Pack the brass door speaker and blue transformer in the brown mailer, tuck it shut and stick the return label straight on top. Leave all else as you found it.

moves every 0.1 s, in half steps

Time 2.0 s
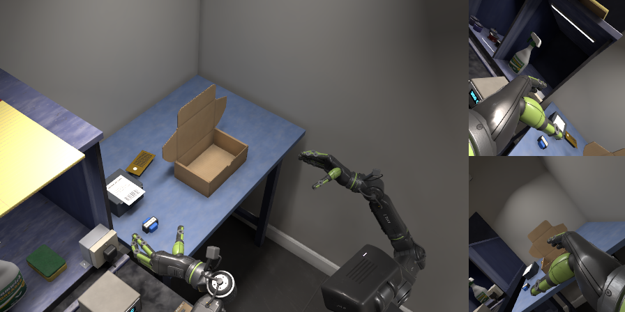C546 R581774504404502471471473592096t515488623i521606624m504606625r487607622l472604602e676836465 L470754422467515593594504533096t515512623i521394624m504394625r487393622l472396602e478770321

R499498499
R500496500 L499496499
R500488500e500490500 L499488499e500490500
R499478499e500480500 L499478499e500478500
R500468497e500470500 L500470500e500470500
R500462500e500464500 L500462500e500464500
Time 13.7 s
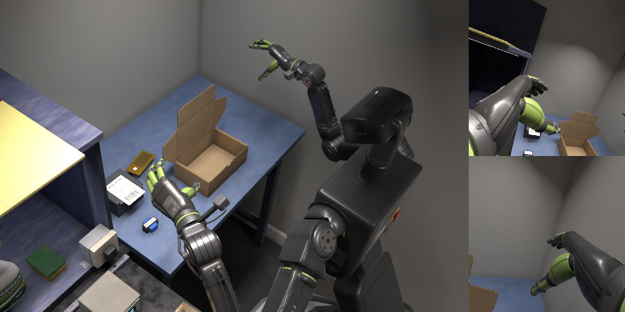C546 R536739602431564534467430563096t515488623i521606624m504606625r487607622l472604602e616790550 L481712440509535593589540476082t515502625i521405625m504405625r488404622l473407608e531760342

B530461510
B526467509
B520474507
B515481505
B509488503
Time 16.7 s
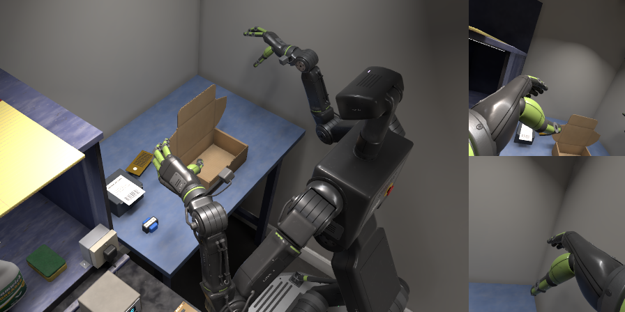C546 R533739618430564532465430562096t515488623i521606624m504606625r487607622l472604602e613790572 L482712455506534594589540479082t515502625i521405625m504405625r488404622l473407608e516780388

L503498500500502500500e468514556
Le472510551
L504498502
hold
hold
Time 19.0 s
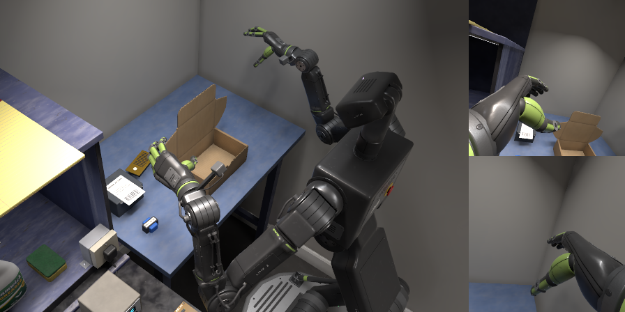C546 R533739618430564532465430562096t515488623i521606624m504606625r487607622l472604602e613790572 L478717462509540591589537475075t515498625i521408626m504406625r488405622l472404607e511782397

L457542569483504497500
L455548573483504497500e488490511
L455552573483504497500e484492516
L457554572484502498500e483492518
L458556571484502498500e482494524
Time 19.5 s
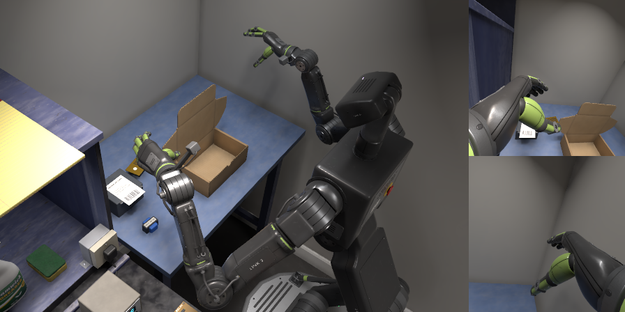C546 R533739618430564532465430562096t515488623i521606624m504606625r487607622l472604602e613790572 L465733482514554583589530466079t515501625i521406626m504406625r488405622l472404607e507779400

L460556570484502498500
L462560569487502499500
L463562570487502499500
L463564570487502499500
L465564569487502499500
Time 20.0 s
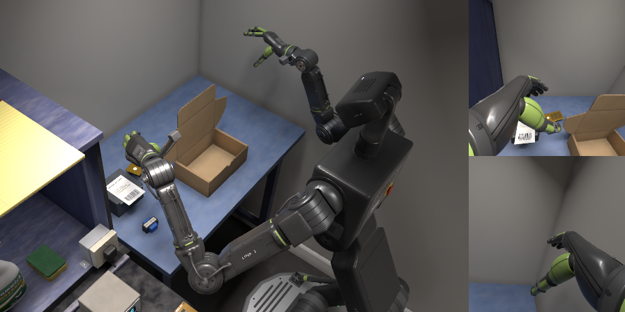C546 R533739618430564532465430562096t515488623i521606624m504606625r487607622l472604602e613790572 L454751501518564575589523459079t515501625i521406626m504406625r488405622l472404607e502779410

L467564570487502499500
L469564569486502500500
L471566568486500500500
L472566569487500499500
L476568572487500499500
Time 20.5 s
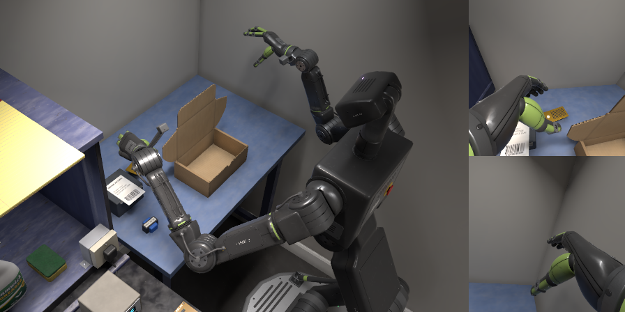C546 R533739618430564532465430562096t515488623i521606624m504606625r487607622l472604602e613790572 L445771519521573565588515455079t515501625i521406626m504406625r488405622l472404607e500780426

L477570570487500502500
L480570571487500502500
L483570569486500500500
L487574567484500501500
L489576563484500501500
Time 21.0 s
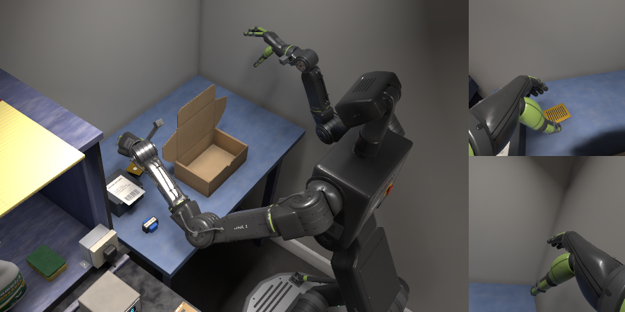C546 R533739618430564532465430562096t515488623i521606624m504606625r487607622l472604602e613790572 L440793538521582553587508452079t515501625i521406626m504406625r488405622l472404607e500778444

L494574552484498501500
L499568539484498501500
L503552522488500501500
L502534511494500502500
L502516503
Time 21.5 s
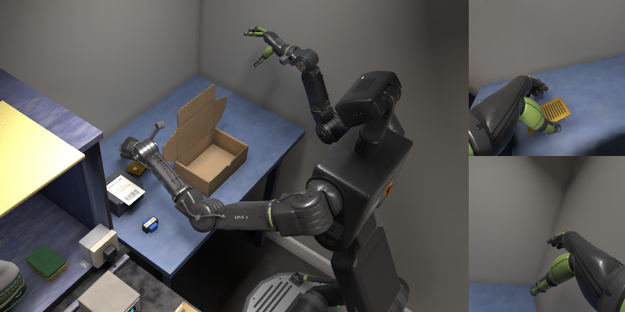C546 R533739619430564532465430562096t515488623i521606624m504606625r487607622l472604602e614790572 L439808545521587544587504451079t515501625i521406626m504406625r488405622l472404607e502777456

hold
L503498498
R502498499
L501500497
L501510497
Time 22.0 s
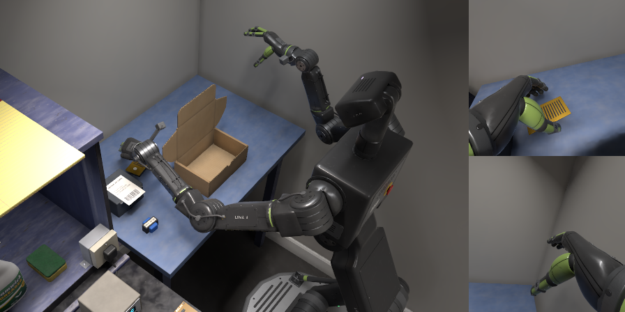C546 R533739619430564532465430562096t515488623i521606624m504606625r487607622l472604602e614790572 L439809545521587544587504452079t515501625i521406626m504406625r488405622l472404607e502777456

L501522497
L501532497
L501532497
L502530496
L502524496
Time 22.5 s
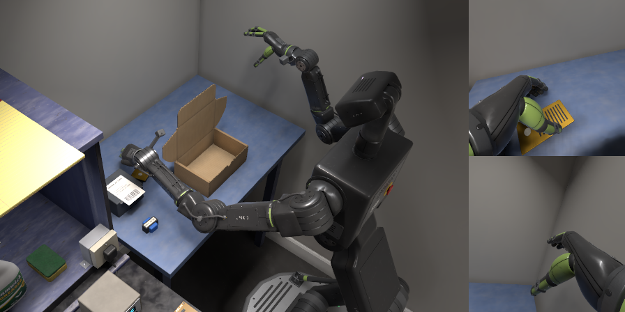C546 R533739618430564532465430562096t515488623i521606624m504606625r487607622l472604602e614790572 L439816545521587545587504452081t517503625i521406626m504406625r488405622l472404607e503779457

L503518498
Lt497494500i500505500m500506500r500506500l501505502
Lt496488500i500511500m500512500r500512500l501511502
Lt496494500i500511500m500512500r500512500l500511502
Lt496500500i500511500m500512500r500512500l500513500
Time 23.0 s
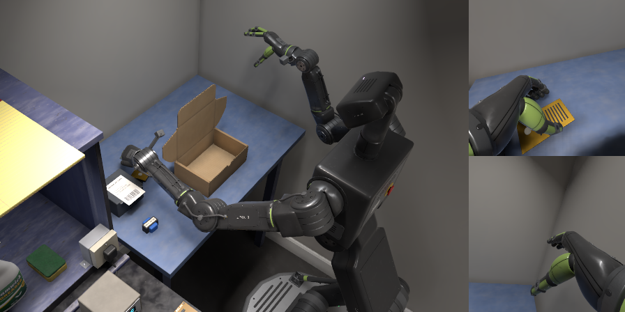C546 R533739618430564532465430562096t515488623i521606624m504606625r487607622l472604602e613790572 L439817544522587544587503452069t519502624i521417626m504418625r488417622l473416609e503778457

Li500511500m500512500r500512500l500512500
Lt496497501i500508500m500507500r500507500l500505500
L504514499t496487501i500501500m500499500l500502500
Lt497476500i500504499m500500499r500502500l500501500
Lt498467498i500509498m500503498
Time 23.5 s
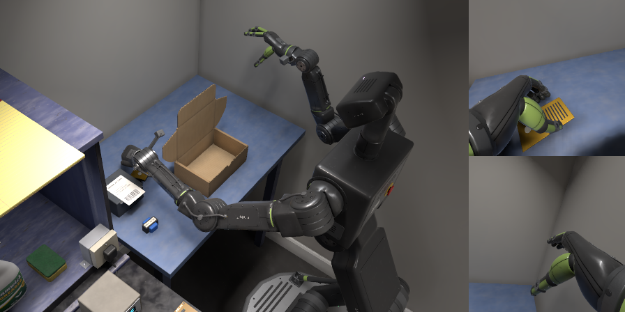C546 R533739618430564532465430562096t515488623i521606624m504606625r487607622l472604602e613790572 L439817545522587544587503451052t520494625i521428625m504426625r488427622l473425609e503778458

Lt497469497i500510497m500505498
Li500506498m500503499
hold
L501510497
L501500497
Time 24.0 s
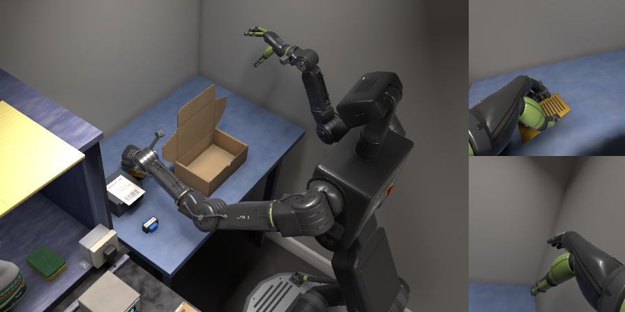C546 R533739619430564532465430562096t515488623i521606624m504606625r487607622l472604602e613790572 L439817545521587545587503452042t521485624i521429624m504426624r488428622l473426609e503778457

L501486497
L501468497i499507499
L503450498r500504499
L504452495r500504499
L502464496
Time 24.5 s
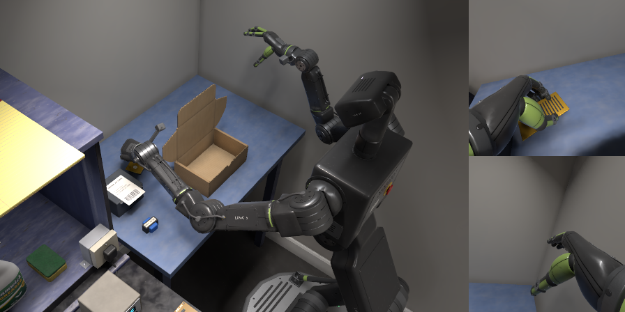C546 R533739618430564532465430562096t515488623i521606624m504606625r487607622l472604602e614790573 L439809545521587544588504452038t518482624i520435623m504423625r487426622l473426609e502777456

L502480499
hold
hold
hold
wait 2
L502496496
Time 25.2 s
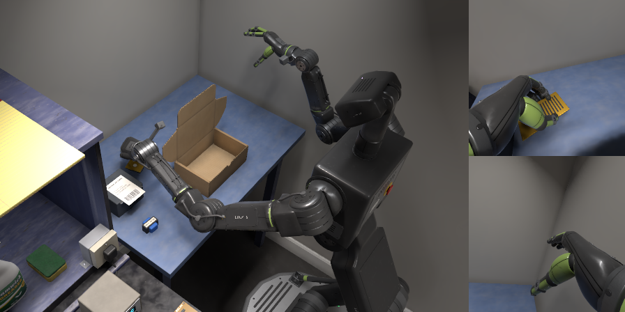C546 R533739619430564532465430562096t515488623i521606624m504606625r487607622l472604602e614790572 L439808545521587544587504452038t518482624i520435623m504423625r487426622l473426609e502777456

hold
L502496496
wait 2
L504480495
L505462489502502499500
L508438483503504498500
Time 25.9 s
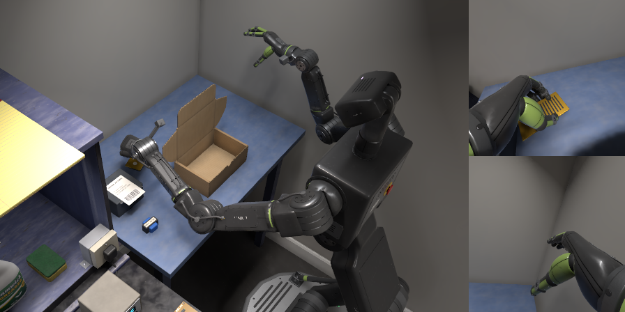C546 R533739619430564532465430562096t515488623i521606624m504606625r487607622l472604602e614790572 L440802543522587545587504451038t518482624i520436623m504423625r487426622l473426609e501776454

L511420476502504496500
L514406471504504495500
L518402466505504497500
L522402461503506498500
L524406457502506496500e481472472
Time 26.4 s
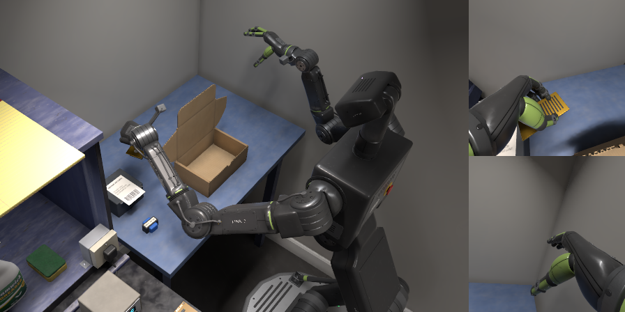C546 R533739619430564532465430562096t515488623i521606624m504606625r487607622l472604602e614790572 L444777535526584547585503448038t518482624i520436623m504423625r487426622l473426609e497772447

L533412452502506496500e483476468
L541418446502506496500e488484465
L552428441503508498500e492492460
L563442439503508498500e498502453
L576462445502508499500
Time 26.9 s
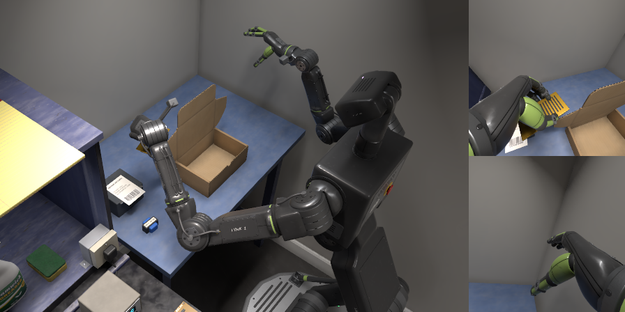C546 R533739618430564532465430562096t515488623i521606624m504606625r487607622l472604602e614790572 L458758520530582548582503443038t518482624i520436623m504423625r487426622l473426609e494769436

L587484454502508499500
L594506478500508500500
L595524506498510501500
L590538531498508501500
L583544548498508501500
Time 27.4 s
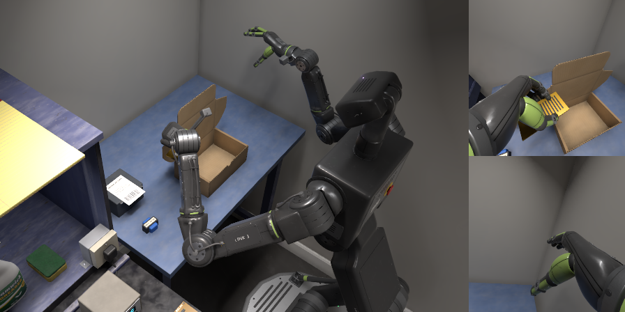C546 R533739618430564532465430562096t515488623i521606624m504606625r487607622l472604602e614790572 L482764520532583545578504437038t518482624i520436623m504423625r487426622l473426609e498778429

L573546559499508503500
L568544565498506504500
L565542569498506504500
L564540570497506507500
L559544571497506507500
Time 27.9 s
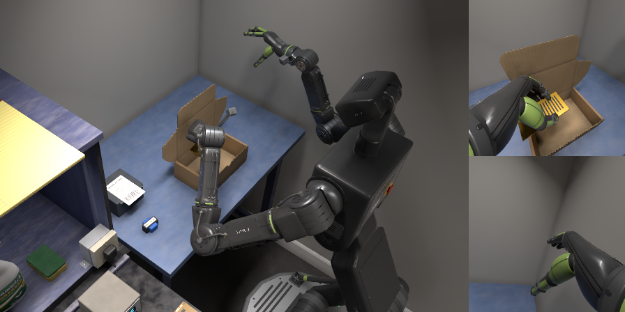C546 R533739619430564532465430562096t515488623i521606624m504606625r487607622l472604602e614790572 L500777539531586541573506432038t518482624i520436623m504423625r487426622l473426609e504785441

L557546570497506507500
L554552567496504508500
L551558562494506509500
L536570543494506509500
L520578523496504508500
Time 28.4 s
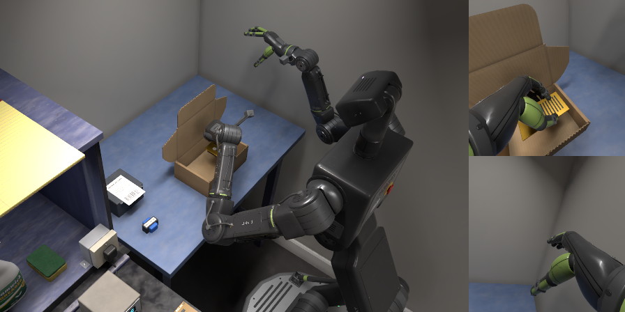C546 R533739619430564532465430562096t515488623i521606624m504606625r487607622l472604602e614790572 L513795555527590535569508428038t518482624i520436623m504423625r487426622l473426609e511790453

L507580507499502506500
L502574499499502503500
L499560496
L501546497
L501534497
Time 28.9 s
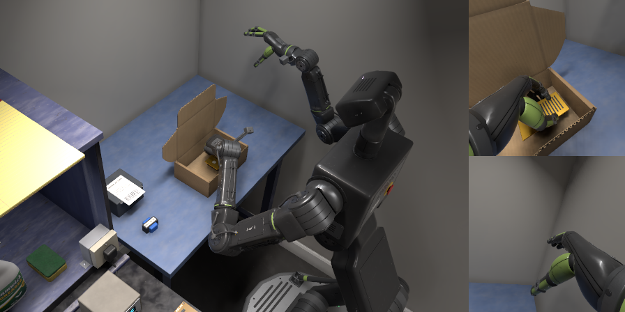C546 R533739619430564532465430562096t515488623i521606624m504606625r487607622l472604602e614790572 L513813555526590534568508427038t518482624i520436623m504423625r487426622l473426609e517797449

L501524497t498486498i500499500
L501512497t498493499i500493501m500503499r501499500l500496501
Lt497505500i501483502m500494500r501492500l500489501
Lt497514500i501477502m500488500r500488500l500484499
Lt497517500i500482501m500488501r500486500
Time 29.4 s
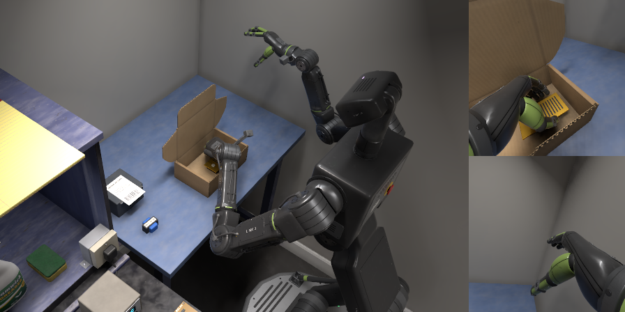C546 R533739619430564532465430562096t515488623i521606624m504606625r487607622l472604602e614790572 L513815555525590534568508427060t516490625i521415626m504414625r488416622l472411609e518798448

Lt498515500i500491500l500494498
Lt500505500
Lt501500500
hold
Lt500498500
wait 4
L499498498
hold
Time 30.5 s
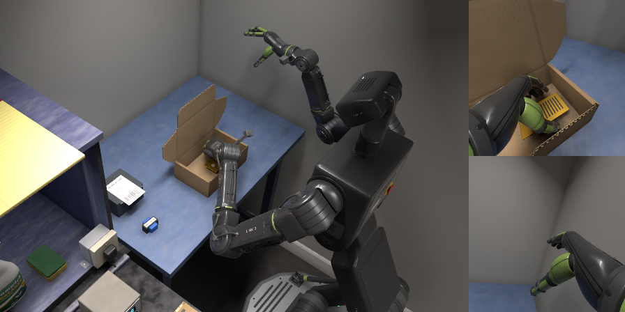C546 R533739619430564532465430562096t515488623i521606624m504606625r487607622l472604602e614790572 L513815555525590534568508427072t515497624i521410625m504410626r488409622l473411609e518798448

L499498498
hold
hold
L497482492503496505500t500495500i500505500m500505500r500504500l500502500
L493466483504494509500t500494500i500503500m500502499r500505500e491494489
L479454466503492512500t500496500i500503500m500504500r500503500e480490477
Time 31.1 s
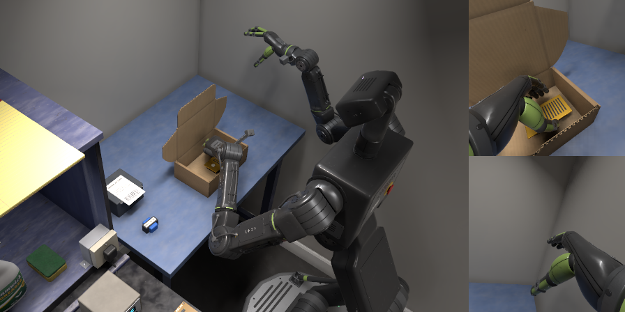C546 R533739619430564532465430562096t515488623i521606624m504606625r487607622l472604602e614790572 L511811553520591537570513429064t515492624i521413625m504413625r488413622l474416610e517798447

L464446447504492517500t500492500i500504500r500502500
L454444432502492518500t499500500i500501500m501500500
L449448423499492517500t500501500m500501500
L445454421497494517500t500503500i500499500
L446460418494494516500m500501500
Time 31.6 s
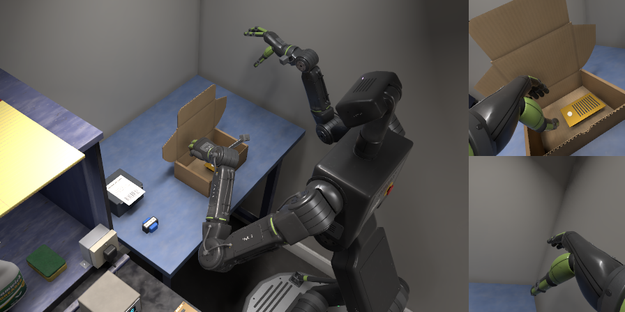C546 R533739619430564532465430562096t515488623i521606624m504606625r487607622l472604602e614790572 L497797534502593537572525435061t515491624i521415625m504415625r488414622l474416611e510793433

L444466417494492516500
L443476415491492516500e479464425
L441488415488494515500
L441496415487494516500
L441506415484492516500
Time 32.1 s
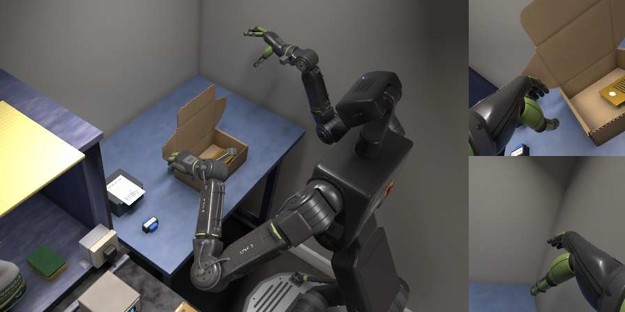C546 R533739618430564532465430562096t515488623i521606624m504606625r487607622l472604602e614790572 L479793510485595528572530437061t515491624i521415625m504415625r488414622l474416611e505784412

L442512416483492514500
L443518415482494512500
L443522415481494511500
L444526417479494509500
L447530420478492507500
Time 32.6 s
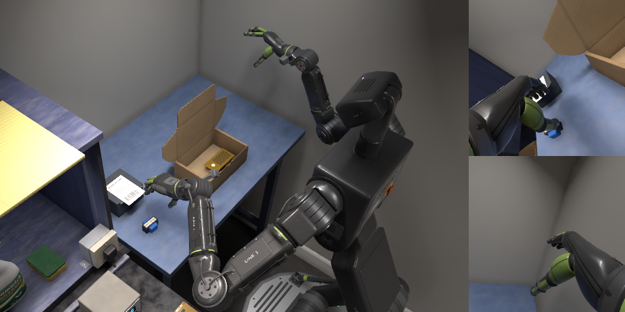C546 R533739618430564532465430562096t515488623i521606624m504606625r487607622l472604602e614790572 L463800486474596508573525436061t515491624i521415625m504415625r488414622l474416611e507773394

L453534433474492505500
L463538448473492503500
L478534471479494502500
L493524493486496500500
L501512502
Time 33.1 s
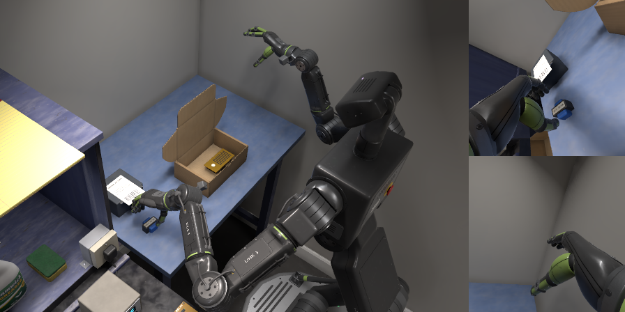C546 R533739618430564532465430562096t515488623i521606624m504606625r487607622l472604602e614790572 L455809476473596489576514436061t515491624i521415625m504415625r488414622l474416611e507771392

L503502501
hold
hold
hold
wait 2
L506498501
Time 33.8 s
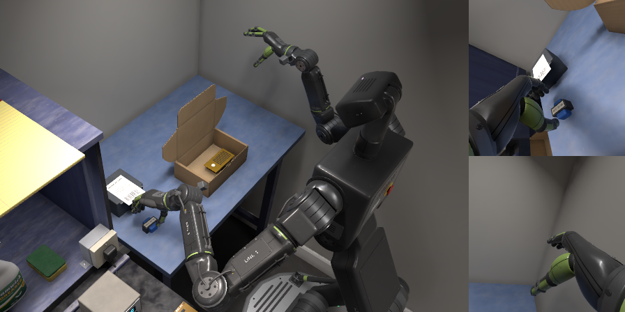C546 R533739618430564532465430562096t515488623i521606624m504606625r487607622l472604602e614790572 L455809476473596489576514437061t515491624i521415625m504415625r488414622l474416611e507772392

hold
hold
hold
L503510501e498500504
L503524501
L503532501500498500500
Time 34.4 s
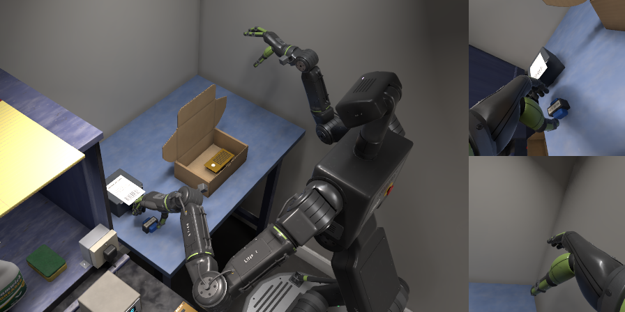C546 R533739618430564532465430562096t515488623i521606624m504606625r487607622l472604602e614790572 L456813477473596489576514437061t515491624i521415625m504415625r488414622l474416611e507772392

L504536499
L504532499500500500500
L503524501
L502512499
L502502499
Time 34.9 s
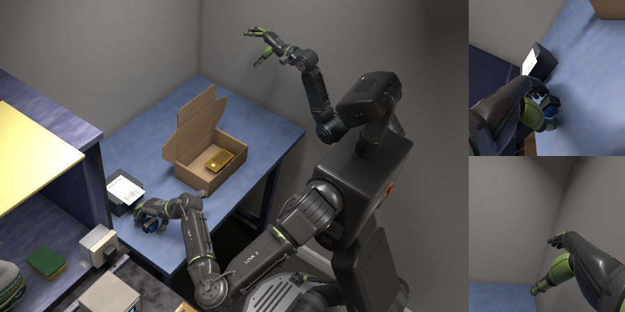C546 R533739618430564532465430562096t515488623i521606624m504606625r487607622l472604602e613790572 L456820477473596489576514437061t515491624i521415625m504415625r488414622l474416611e509775393

hold
Lt500494500i500506500m500506500r500506500l499499499
Lt500488500i500512500m500512500r500512500l499505499
Li500512500m500512500r500512500
Lt500490500i500507500m500505500
Lt500501500i500501500m500501500r500506500l499507499
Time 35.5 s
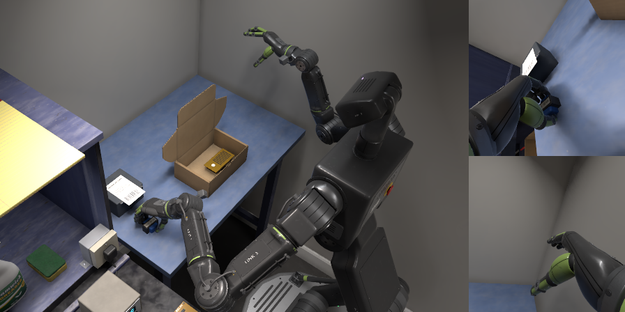C546 R533739618430564532465430562096t515488623i521606624m504606625r487607622l472604602e613790572 L456820477473596489576514437041t515482625i521425626m504425626r488427622l473422610e509775393

Lt501491498i500505499m500503499
Lt501482496i500510498m500506498
Lt502474494i500514497m500508498
L503494501t502476494
L503484501t502475493i499516496m500510497r500502500l500503500
L500472500
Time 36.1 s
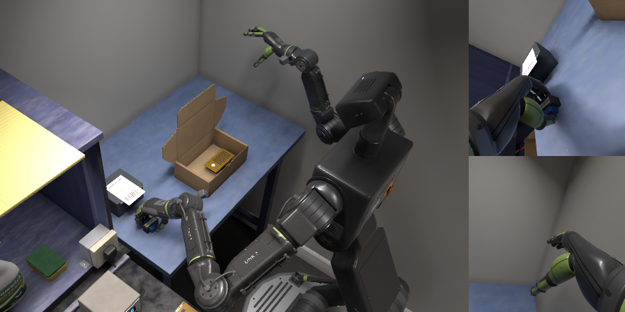C546 R533739618430564532465430562096t515488623i521606624m504606625r487607622l472604602e613790572 L456819477473596489576514437039t515480624i521426625m504425626r488431622l472429609e509775393

L500458500
L503448501
L504454499
L503466498
L502482499
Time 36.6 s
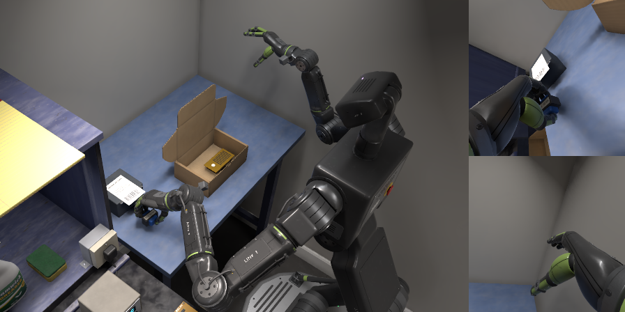C546 R533739618430564532465430562096t515488623i521606624m504606625r487607622l472604602e614790572 L456809477473596489576514437039t516480624i521426625m504426625r488432622l472431609e507772392

hold
hold
L507480503499504503500
L512466511497508507500
L527460533498508508500
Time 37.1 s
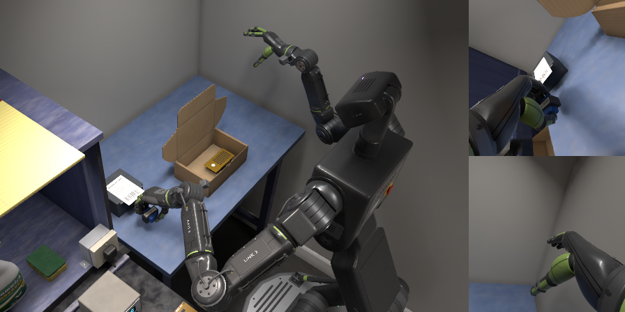C546 R533739618430564532465430562096t515488623i521606624m504606625r487607622l472604602e614790572 L457805478471595489574515435039t516480624i521426625m504426625r488432622l472431609e506771393

L542460556498510508500
L552462574497510507500
L557464582498510504500
L558468584499510503500e481526587
L558474584501510502500e486520587
